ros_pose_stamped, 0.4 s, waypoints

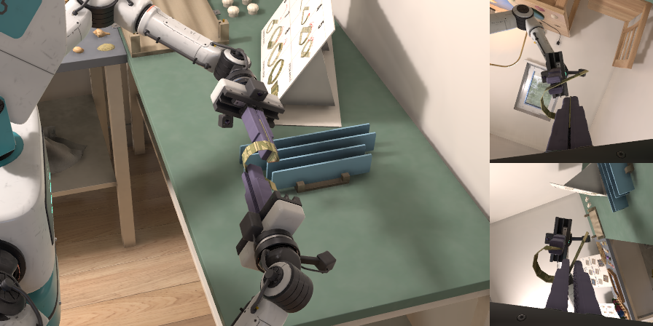R 485 -10 1058, 3 100 -2, -47 0 -88, 8. L 521 29 1074, 4 -100 -3, 88 4 -47, 1. Camera 221 -1030 1970, 18 74 -64, 98 -22 3
right_pose: {position: {x: 0.4850, y: -0.0099, z: 1.0581}, orientation: {x: -0.690, y: 0.182, z: 0.157, w: 0.682}}
right_gripper: {position: 0.0080}
left_pose: {position: {x: 0.5212, y: 0.0291, z: 1.0744}, orientation: {x: 0.357, y: 0.620, z: -0.592, w: 0.370}}
left_gripper: {position: 0.0006}

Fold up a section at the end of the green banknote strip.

right_pose: {position: {x: 0.4872, y: -0.0125, z: 1.0521}, orientation: {x: -0.645, y: 0.309, z: 0.288, w: 0.637}}
right_gripper: {position: 0.0090}
left_pose: {position: {x: 0.5194, y: 0.0295, z: 1.0725}, orientation: {x: 0.333, y: 0.637, z: -0.605, w: 0.343}}
left_gripper: {position: 0.0002}
